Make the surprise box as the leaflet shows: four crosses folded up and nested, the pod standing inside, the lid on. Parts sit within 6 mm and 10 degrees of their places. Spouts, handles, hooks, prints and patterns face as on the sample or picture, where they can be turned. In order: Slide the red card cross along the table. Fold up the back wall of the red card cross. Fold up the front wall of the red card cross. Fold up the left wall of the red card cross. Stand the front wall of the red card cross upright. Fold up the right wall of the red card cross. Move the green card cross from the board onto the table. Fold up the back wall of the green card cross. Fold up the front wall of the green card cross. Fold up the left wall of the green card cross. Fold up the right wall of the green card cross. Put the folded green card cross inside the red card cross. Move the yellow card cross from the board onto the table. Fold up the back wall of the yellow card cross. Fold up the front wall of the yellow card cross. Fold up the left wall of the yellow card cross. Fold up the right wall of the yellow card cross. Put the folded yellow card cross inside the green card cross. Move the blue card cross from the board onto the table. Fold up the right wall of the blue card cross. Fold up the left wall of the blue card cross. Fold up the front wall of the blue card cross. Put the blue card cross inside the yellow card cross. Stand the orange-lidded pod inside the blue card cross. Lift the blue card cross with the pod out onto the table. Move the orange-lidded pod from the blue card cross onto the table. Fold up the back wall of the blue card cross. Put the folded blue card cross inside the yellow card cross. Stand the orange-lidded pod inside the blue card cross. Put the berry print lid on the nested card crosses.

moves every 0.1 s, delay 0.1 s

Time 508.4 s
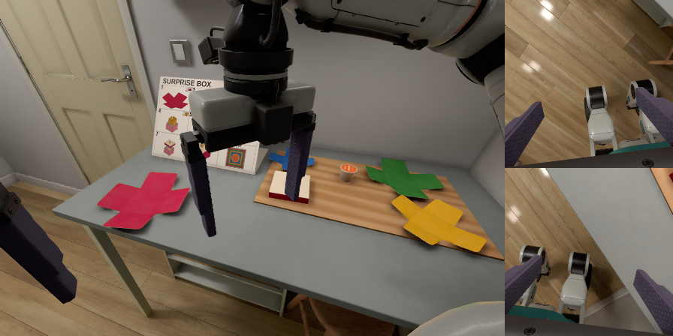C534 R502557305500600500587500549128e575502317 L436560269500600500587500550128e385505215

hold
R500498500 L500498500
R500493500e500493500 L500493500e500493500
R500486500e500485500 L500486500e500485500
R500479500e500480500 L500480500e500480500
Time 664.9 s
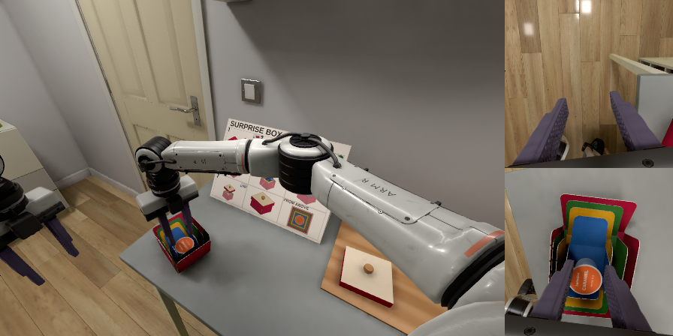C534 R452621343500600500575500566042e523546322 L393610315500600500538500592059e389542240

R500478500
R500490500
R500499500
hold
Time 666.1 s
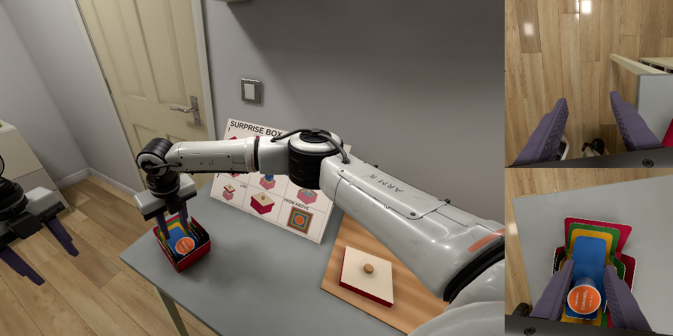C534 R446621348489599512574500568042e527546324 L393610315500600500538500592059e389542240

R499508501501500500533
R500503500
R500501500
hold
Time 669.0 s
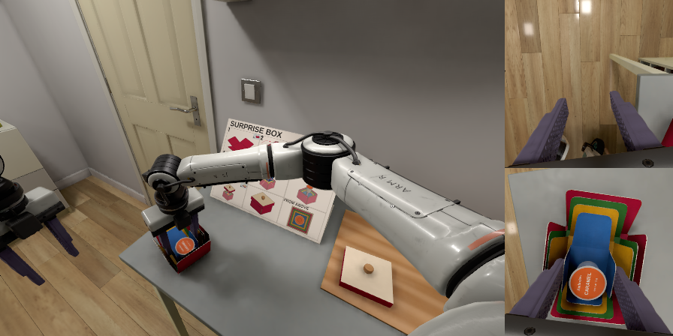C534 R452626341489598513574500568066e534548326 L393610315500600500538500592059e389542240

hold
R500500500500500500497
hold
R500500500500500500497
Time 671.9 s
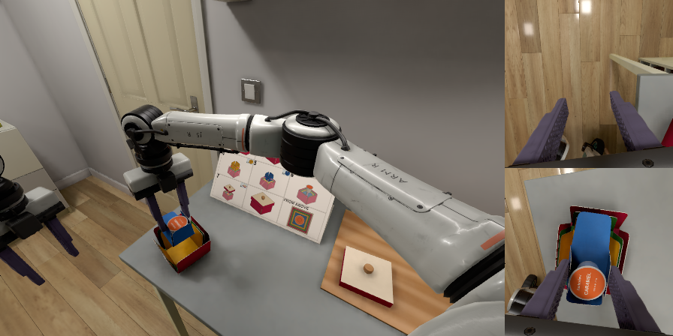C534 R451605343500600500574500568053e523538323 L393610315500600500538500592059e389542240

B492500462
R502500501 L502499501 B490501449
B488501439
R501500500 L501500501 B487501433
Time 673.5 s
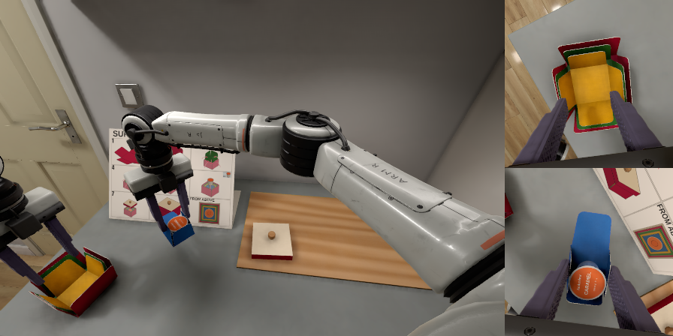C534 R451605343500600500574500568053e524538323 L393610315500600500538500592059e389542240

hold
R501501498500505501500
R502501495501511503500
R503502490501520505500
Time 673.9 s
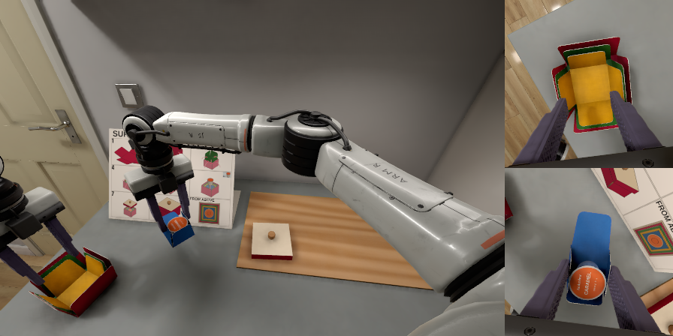C534 R451605342498600501579501561053e526538324 L393610315500600500538500592059e389542240

R505503487500527507500
R506504485499531509500
R506504484498533509500
R506504484497534509500
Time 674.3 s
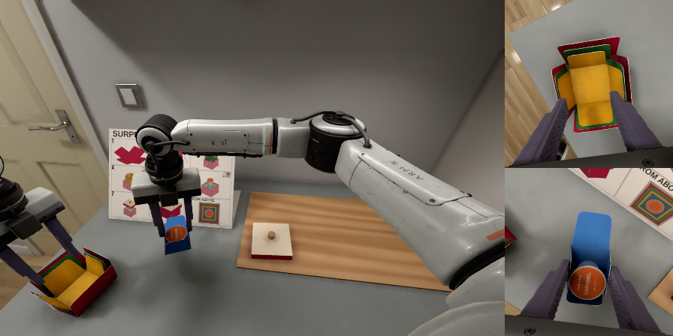C534 R454607335487599504597512520053e538540328 L393610315500600500538500592059e389542240

R505505484496534510500
R505505484495533510500
R506504484494533510500
R506504484492533511500
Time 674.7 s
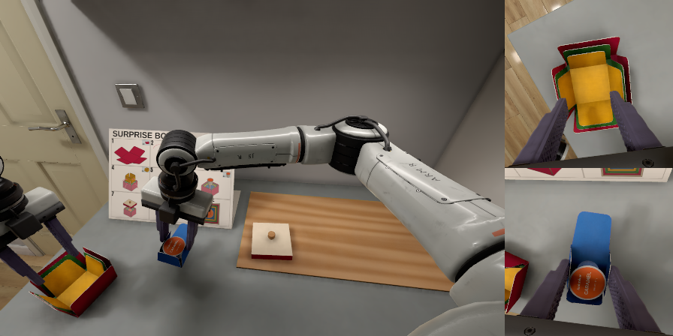C534 R456609328474596508591527469053e548543330 L393610315500600500538500592059e389542240

R505504484491533511500
R505504484491532511500
R505504484490531511500
R506504484488531512500
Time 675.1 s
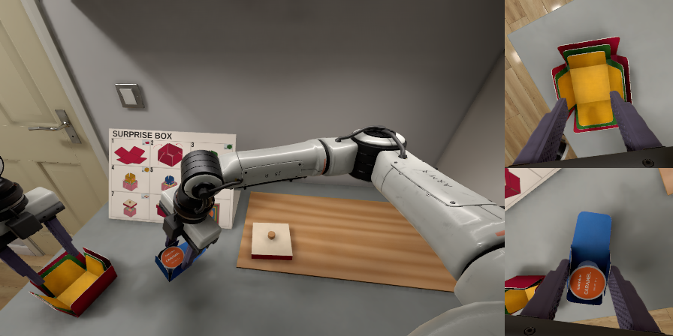C534 R458611321462592511560533427053e557548330 L393610315500600500538500592059e389542240

R506504484487531512500
R506504484487530512500
R505505484486529512500
R505505484485529513500
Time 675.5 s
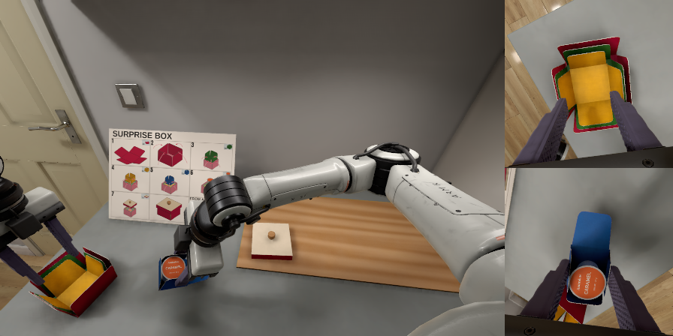C534 R461612314452587513520525405053e564554328 L393610315500600500538500592059e389542240

R505507485485528513500e516521492
R505514486486524511500e515522491
R504520489488519509500e513524489
R502523494493511505500e509519491
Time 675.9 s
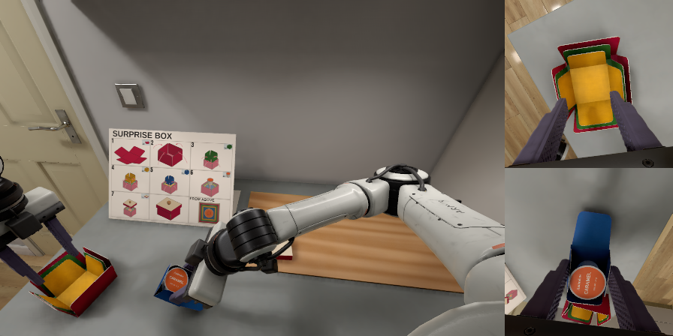C534 R463618308442580516476502403053e573567324 L393610315500600500538500592059e389542240

R501521497
R500516500
R500510500500500500500
R500505500
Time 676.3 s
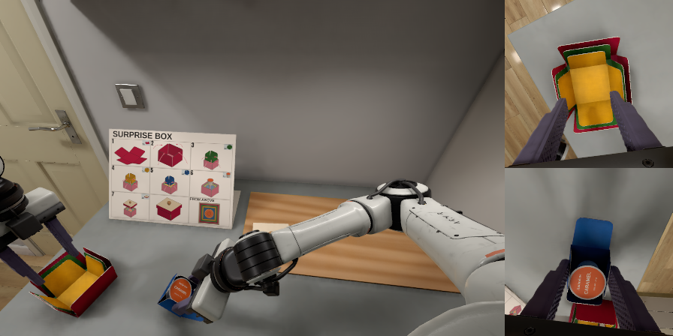C534 R463625307441579516473499404053e574570322 L393610315500600500538500592059e389542240

R499501500500500499500
R497501501498500493500
R494501502496500486500
R492502503495500480500
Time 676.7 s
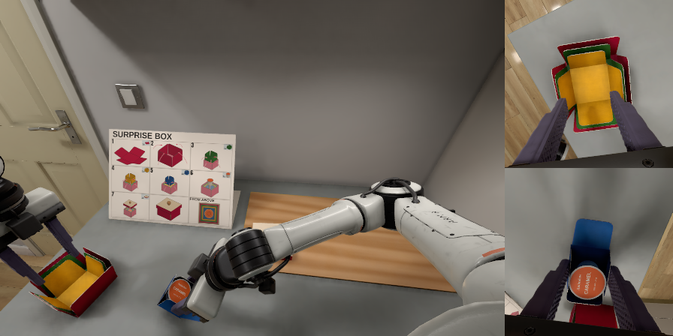C534 R462626307447583515473499404053e570570323 L393610315500600500538500592059e389542240

R492503503494500476500
R492504503493500475500
R492504502493500476500
R493505501495500479500
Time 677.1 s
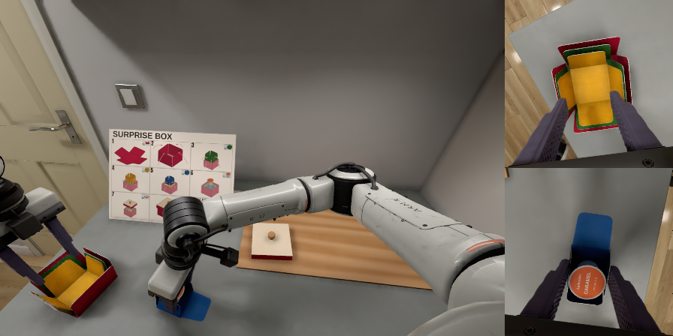C534 R458627309484599504472499404053e541562326 L393610315500600500538500592059e389542240

R494504501496500483500
R497503501498500491500
hold
hold
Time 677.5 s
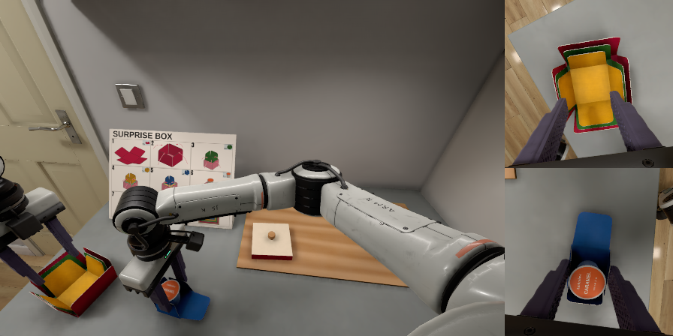C534 R456628309500600500473500404053e530560323 L393610315500600500538500592059e389542240

hold
R500502501500500500508
hold
hold
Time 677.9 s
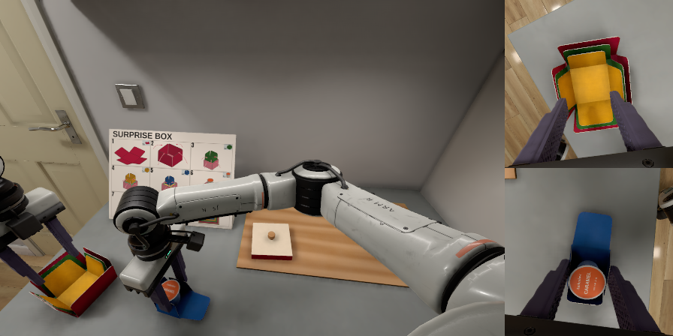C534 R456628309500600500473500404053e530560323 L393610315500600500538500592059e389542240

hold
hold
R500500500
R500500500500501500512
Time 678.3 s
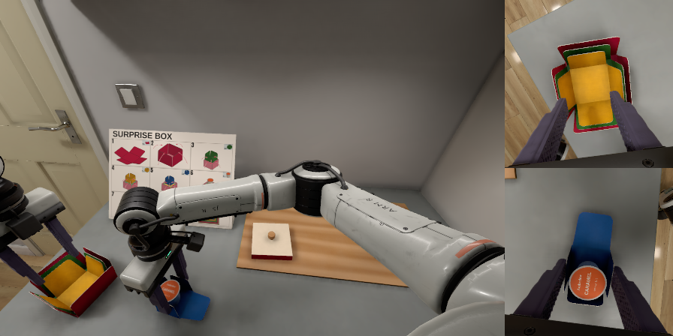C534 R456628309500600500473500404061e530561323 L393610315500600500538500592059e389542240

R500500500
R501500500
R506499498500499500500
R511499497
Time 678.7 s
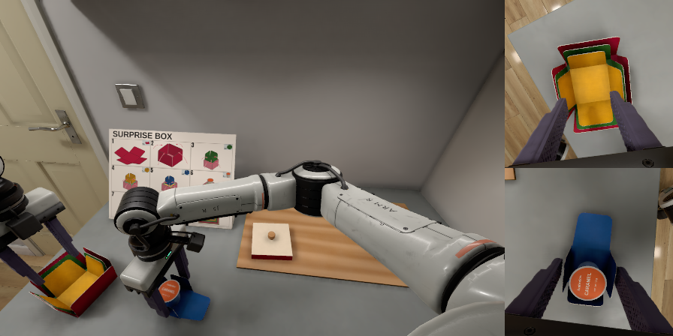C534 R458628308500600500472500404073e531561323 L393610315500600500538500592059e389542240

R516500496
R518500495
R514500496500500500500
R509500498
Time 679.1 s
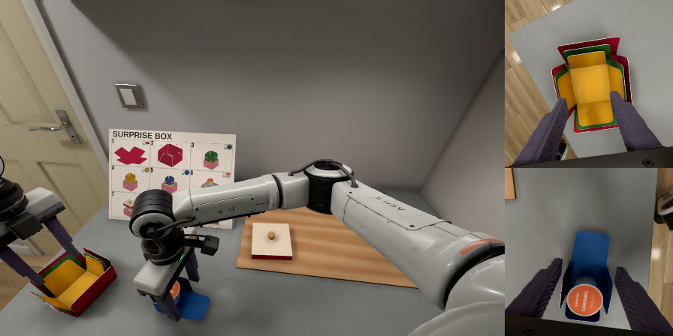C534 R464628307500600500473500404073e537561325 L393610315500600500538500592059e389542240

R504500499
hold
hold
R500500500500500500460
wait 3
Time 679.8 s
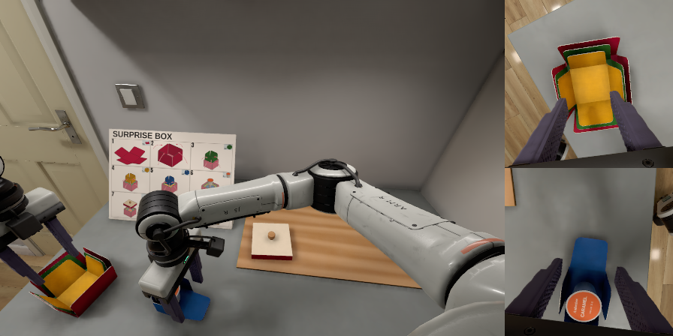C534 R465628306500600500473500404073e538561325 L393610315500600500538500592059e389542240

hold
hold
hold
hold
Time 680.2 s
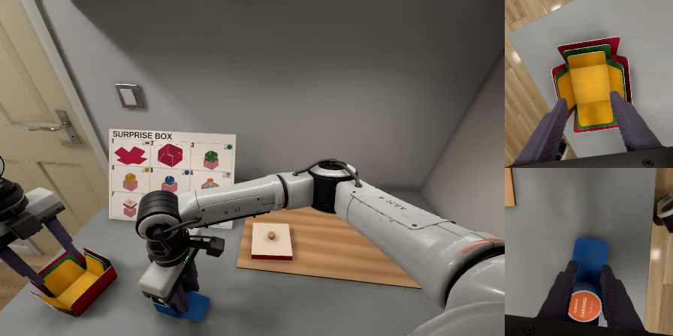C534 R465628306500600500473500404033e538561325 L393610315500600500538500592059e389542240

R497500501
R492500502
R490500502
R492500502
R495500502500499500526
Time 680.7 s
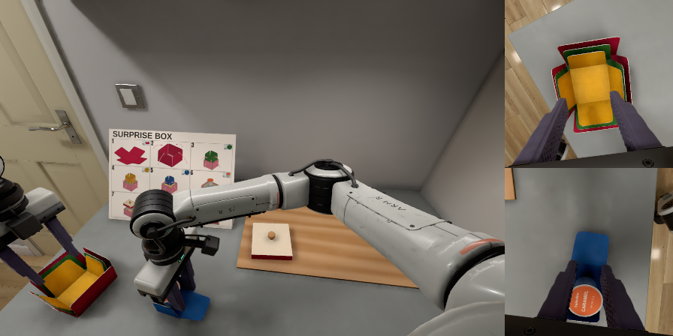C534 R463628307500600500473500404033e536561324 L393610315500600500538500592059e389542240

hold
hold
hold
hold
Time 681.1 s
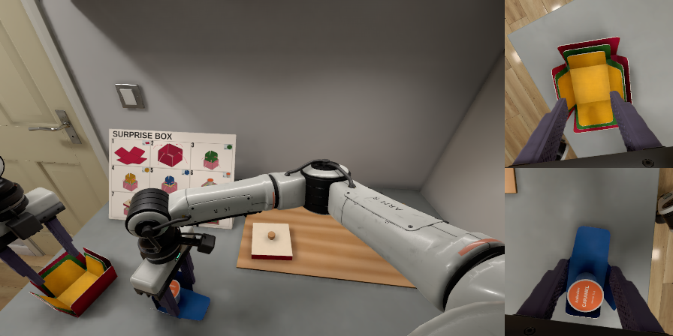C534 R461628307500600500473500404059e534561324 L393610315500600500538500592059e389542240

hold
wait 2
R494500501
R488499503
R484499504
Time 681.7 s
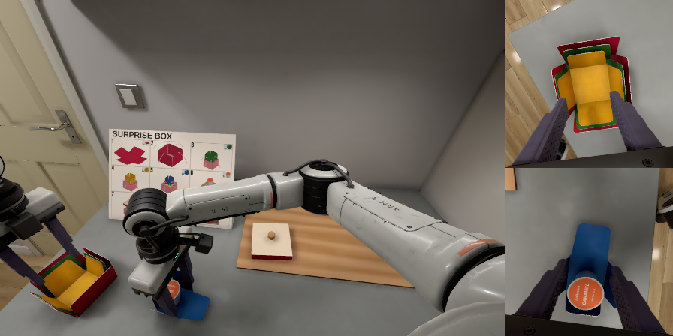C534 R459628308500600500473500404059e532561324 L393610315500600500538500592059e389542240

R483499505
R487499504
R492500502
R496501501
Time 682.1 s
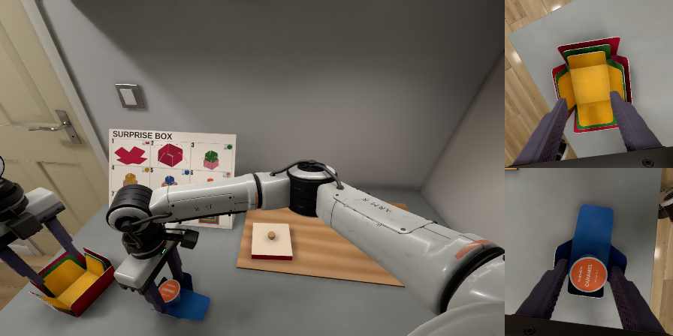C534 R453628310500600499473500404059e527560322 L393610315500600500538500592059e389542240

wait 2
R500500500500500500497
R500500500500500500496
hold
R500500500500500500497
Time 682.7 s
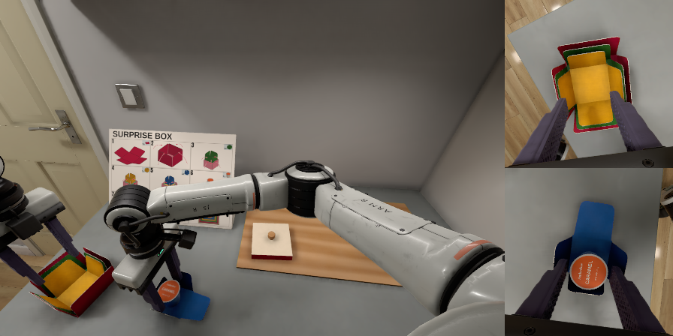C534 R453628310500600500473500404056e527560322 L393610315500600500538500592059e389542240

hold
R500500500500500500497
hold
R500500500500500500497
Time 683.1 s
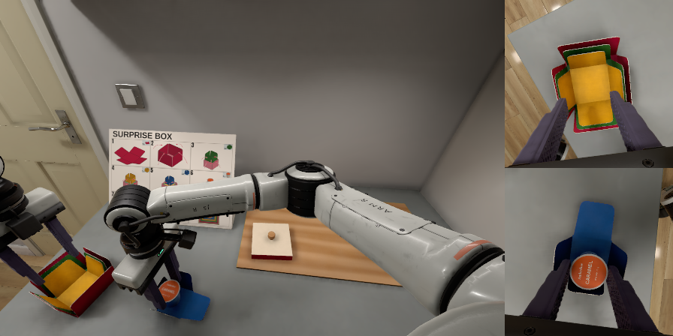C534 R453628310500600500473500404050e527560322 L393610315500600500538500592059e389542240

hold
hold
R500500500500500500496
R500500500500500500509
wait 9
R500495500
R500488500
R500478500
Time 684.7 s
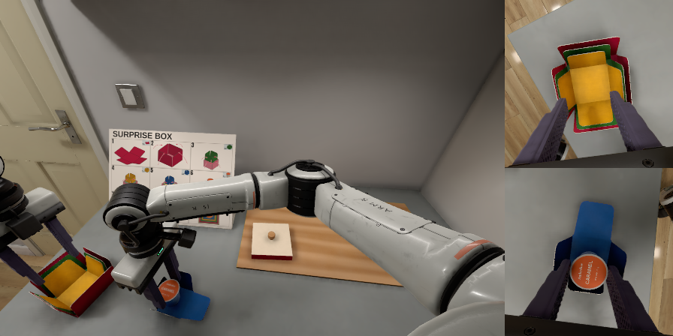C534 R453625310500600500473500404050e527559322 L393610315500600500538500592059e389542240

R502469500500499500500
R512467500500495500500
R525473499500489500500
R536486499500483500500
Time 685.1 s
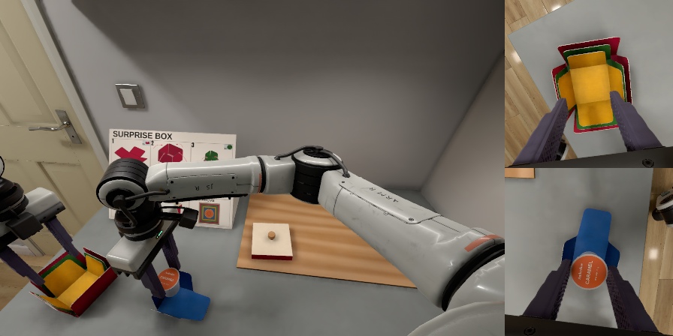C534 R457613310500600500479500402050e529554324 L393610315500600500538500592059e389542240

R544498499500479499500
R547503498499478499500
R548504498499478499500
R548505499500478499500
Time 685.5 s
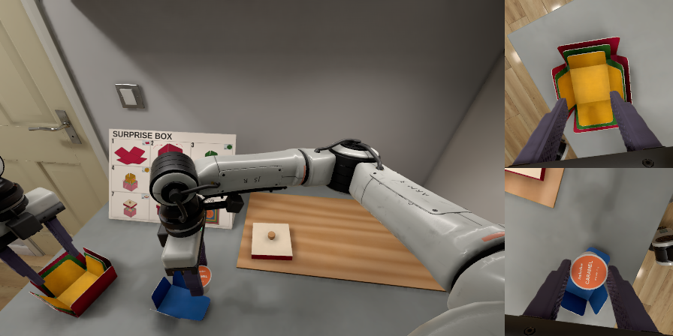C534 R478612309499600500515500401050e551553329 L393610315500600500538500592059e389542240

R548505499500478499500
R547504498499478499500
R547504498499478499500
R547504498500478499500
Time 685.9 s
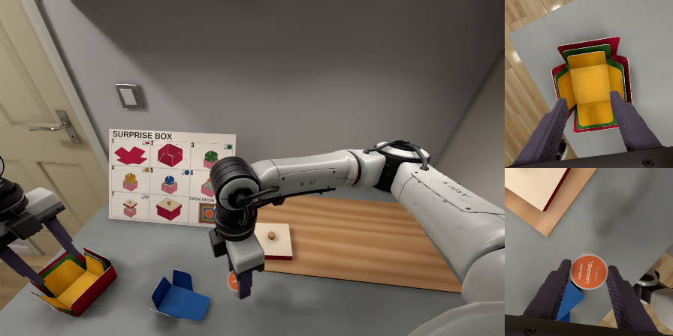C534 R499614308499600500547500412050e572553327 L393610315500600500538500592059e389542240

R546506498500479499500
R537514499500483499500
R527522500500487499500
R514525500500493499500
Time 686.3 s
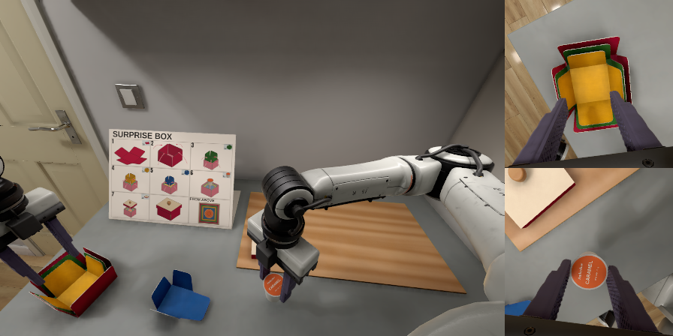C534 R516620308500600500569500428050e590553321 L393610315500600500538500592059e389542240

R504523500
R500517500
R500510500500500500515
hold
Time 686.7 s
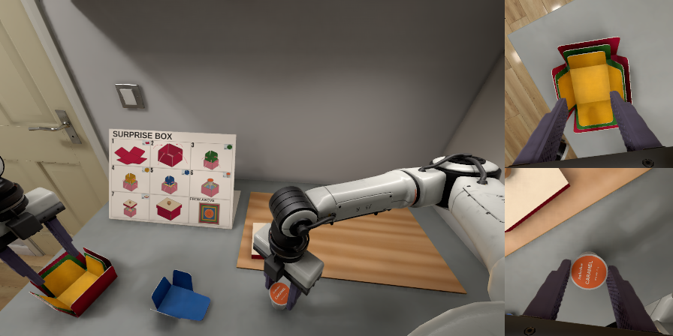C534 R517627307501600500570500429050e591555320 L393610315500600500538500592059e389542240

R500501500
hold
hold
hold
hold
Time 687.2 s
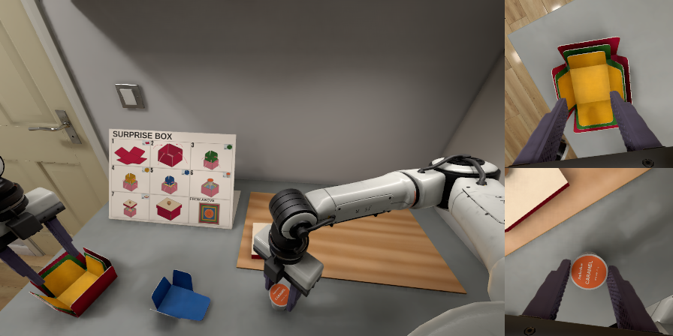C534 R517628307500600500570500429061e591556320 L393610315500600500538500592059e389542240

hold
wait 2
R500492500 L501508502500500500460
R497482500500499501479 L502517504500500500460
R484475500501491503500 L503526506500500500460
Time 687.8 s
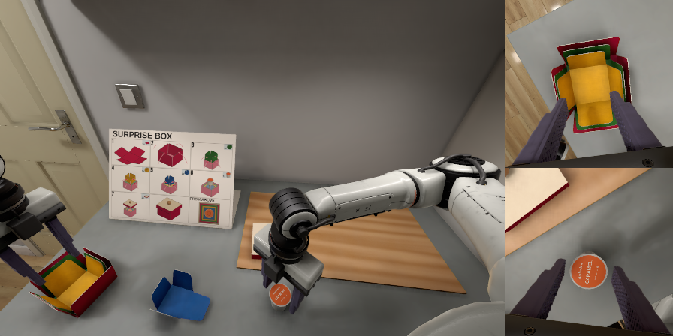C534 R517625307500600500570500429065e591555320 L394613316500600500538500592059e390544241

R469474500502482504500e476491513 L503532508500500500460
R455484500504475505500e464495516 L503535507500500500478
R445495500505469507500 L502534506
R441500500506467508500 L502529505
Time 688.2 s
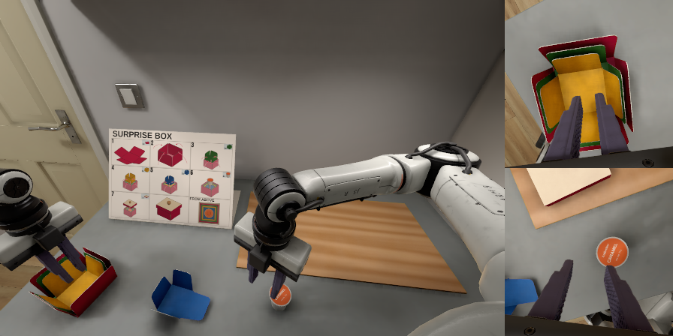C534 R501616307493600504588508454044e576553326 L395626319500600499538500592015e394551245

R441500501508467507500 L502523504
R441500501510467507500 L502515504
R440500500510467507500 L501509503
R441501500511468506500 L502504504
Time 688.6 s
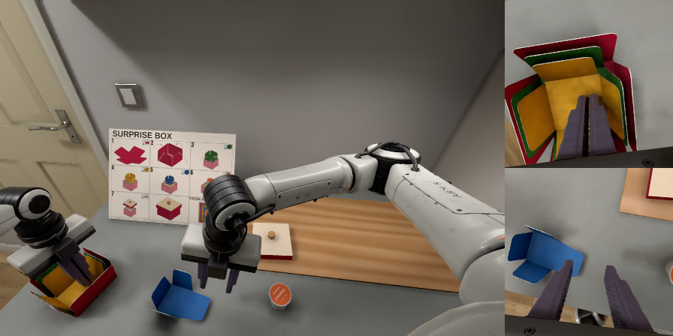C534 R475616308480597509598520505044e557554329 L396635321500600500538500592003e397555247

R441501501513468506500 L502500505
R440500501514468506500 L502499506
R441500501515469505500 L503499507
R441501501516469505500 L503500507
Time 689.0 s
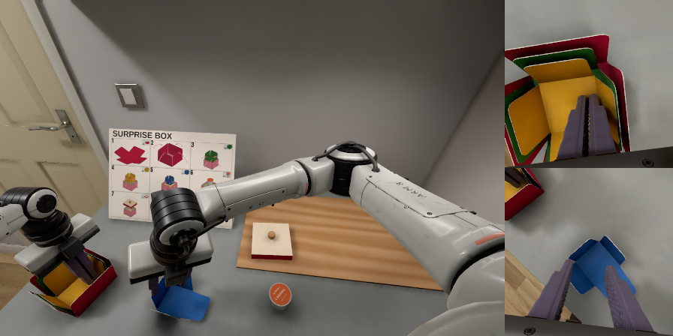C534 R452617308468594514585522549044e543554328 L397636323500600500538500592003e398555248

R442501501516470505500 L502500506
R447502501516474504500
R455502501515478503500 L500500500
R468501501511484502500 L497500494
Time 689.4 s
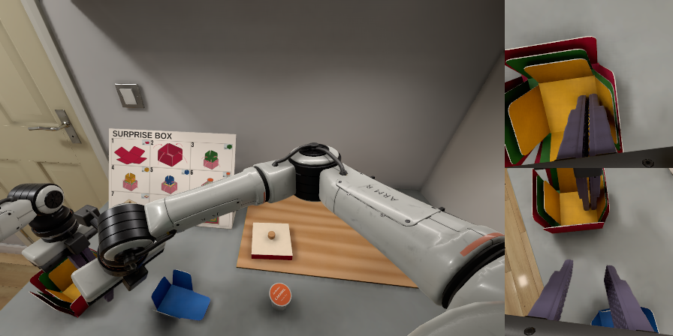C534 R424617308455587519550507586044e523552322 L398636325500600500538500592003e401555251

R481501501506491501500 L495500488
R492501501503496501500 L493500482e481496482
L491500478
R500500501 L492500479
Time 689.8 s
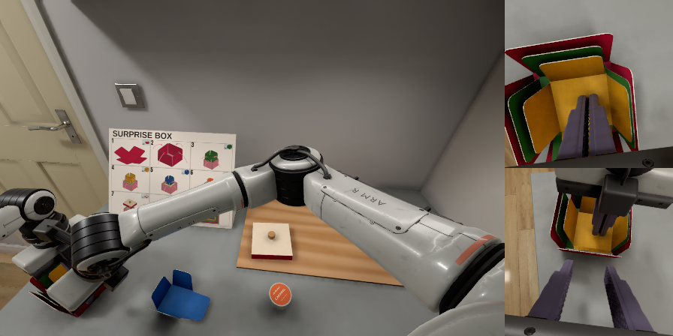C534 R417618308451585520538500592044e520551320 L395636319500600500538500592003e393554243

L495500484
R500500500 L497500490
L497500494
L498500496
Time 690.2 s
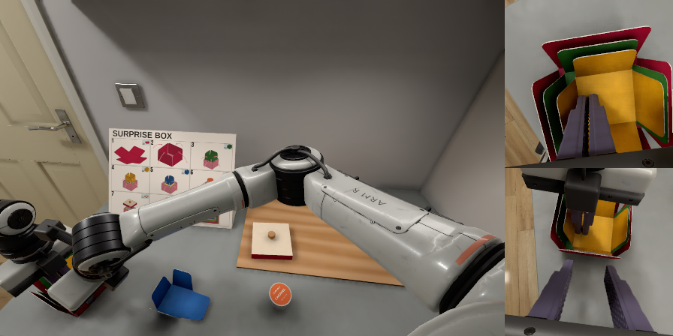C534 R417617308451585521538500592044e520551320 L393635313500600500538500592003e390554239

L499500497
hold
L500499500
L501495503
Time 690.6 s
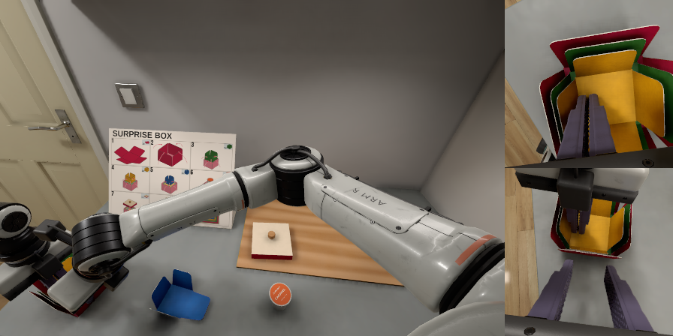C534 R417617308451585521538500592044e520551320 L392635312500600500538500592003e389554238

L501488507
L500475510
L498465512
L497463512
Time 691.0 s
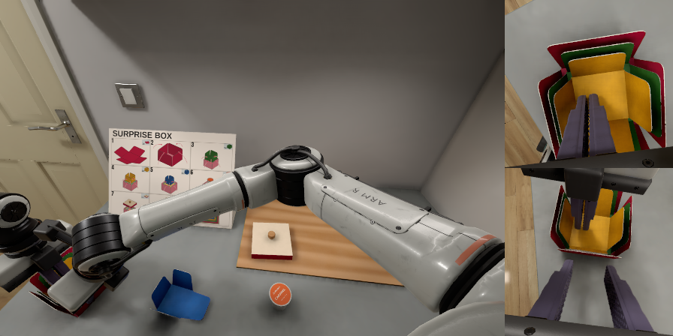C534 R417617308451585521538500592044e520551320 L393627315500600500538500592003e390550241

L496468509
L498477507
L499486504
hold
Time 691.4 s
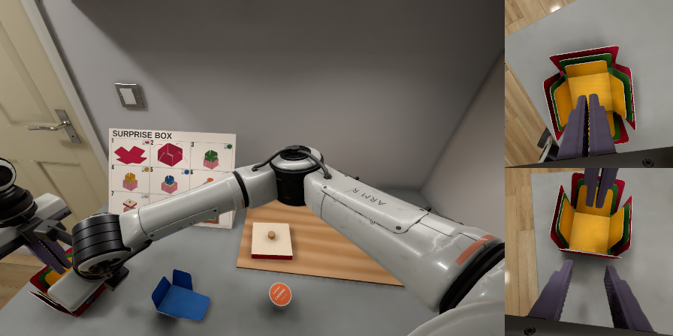C534 R417617308451585521538500592044e520551320 L391615319500600500538500592003e392545244

L500498501
L500500500
hold
L499501500
R500501500 L496501502502500499500
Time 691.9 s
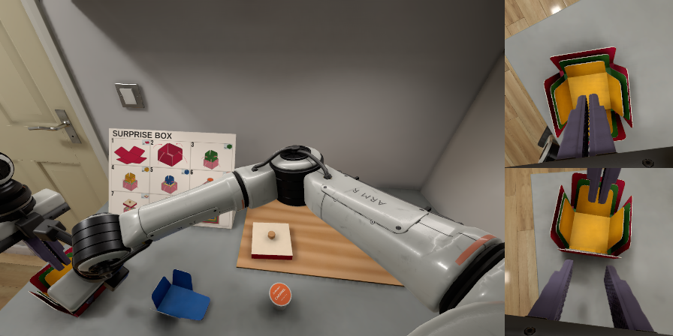C534 R417617308451585521538500592044e520551320 L391614319500600500538500592003e392545244

R499502501 L492501504504500498500e496499496
R498504501 L486501507507500497500e493499491
R498506501 L480501510509500495500
R498507501 L477502511510500494500
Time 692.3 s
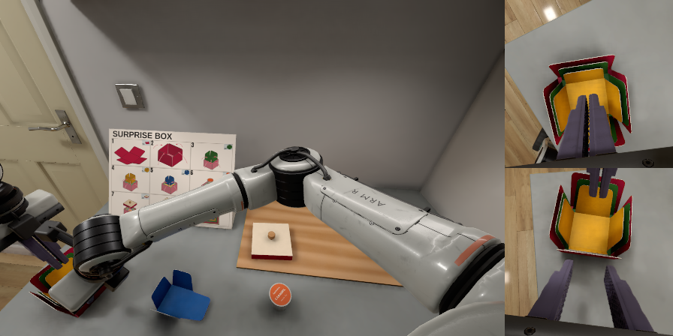C534 R416619309451585521538500592044e519552320 L386615321504600508538492592003e390546241

R497506501 L476502512511500494500
R497506501 L476502512512500494500
R497507501 L476503511511499495500
R497507501 L480510509509499496500
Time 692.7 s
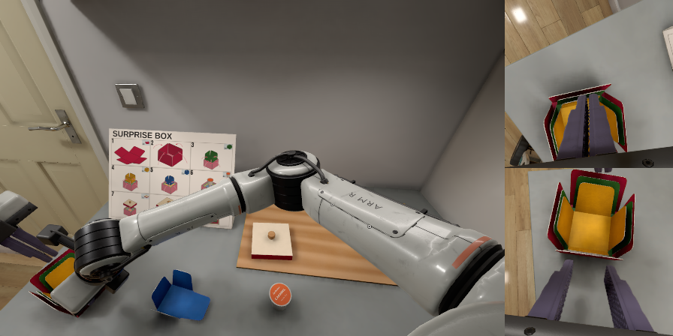C534 R415622309451585521538500592044e518554319 L376615327513596524536473589003e388549238

R498506501 L487516507506500498500
R498506501 L494519504503500499500
R498505500 L498519501
R498503500 L500515500
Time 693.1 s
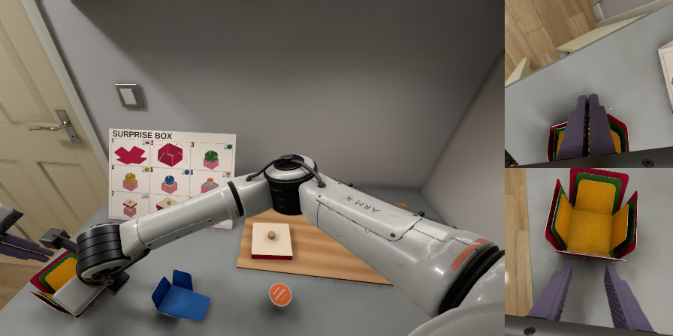C534 R414625310451585521538500592044e518555318 L371623329517593531535465587003e390554239

R499502501 L501508500
R498501502 L506502497497500502500
R496501502 L511498495494500503500
R495500501 L513495495494500502500
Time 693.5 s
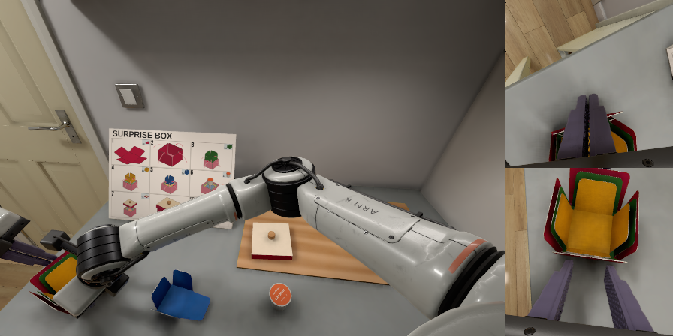C534 R413625310451585521538500592044e517555318 L373625328515595528536468588003e390554239

R496500502 L512495495494500502500
R494499502 L511496495494500502500
R492499503 L512497496494501502500
R491499504 L511499496495500502500
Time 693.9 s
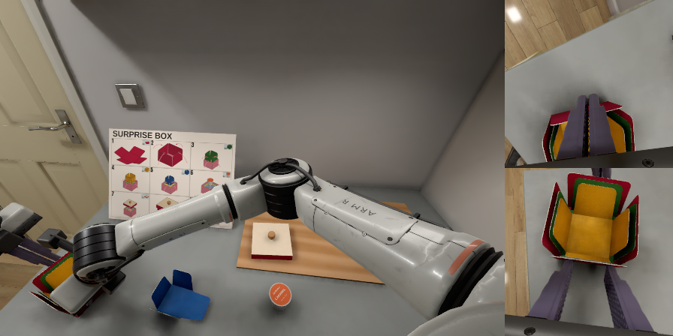C534 R411625311451585521538500592044e515555317 L378624326512597520537477590003e391552241

R491500504 L511500496495500502500
R492501502 L508501496496500502500
R494501502 L507501497497500501500
R496501502 L504501498498500500500
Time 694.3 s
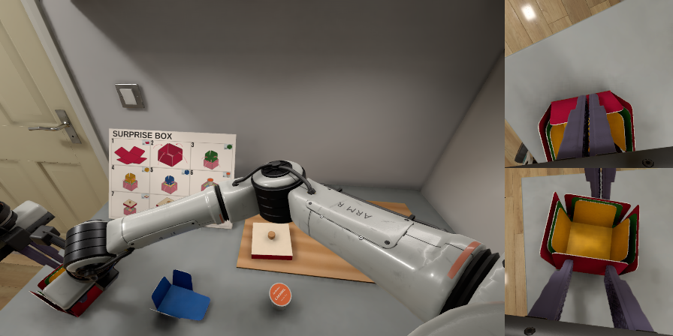C534 R407626312451585521538500592044e512556315 L382624324509599513537485592003e391552242

R497501501 L503501499e500496501
hold
hold
R502499499 L498500501
